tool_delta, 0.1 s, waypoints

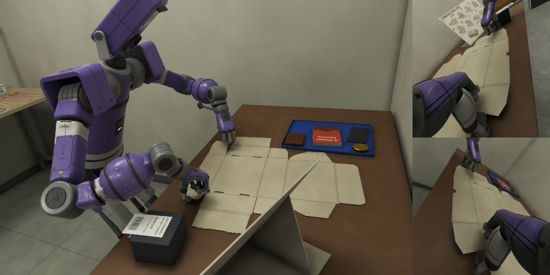R -98 591 789, -3 100 -3, 80 4 60, 9, tips 13 19 107, 21 42 64, 6 44 74, -10 40 66. L 17 591 1144, -1 100 4, -29 -4 96, 9, tips 13 -19 108, 20 -42 63, 7 -44 74, -10 -40 67. Base. Camera 611, -5 43 90, 99 11 0

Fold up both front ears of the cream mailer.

R525533454499499500498t503502499i500500500m500500501r500500499 L524466454501501500498t503498499i500500500m500500500r500499500
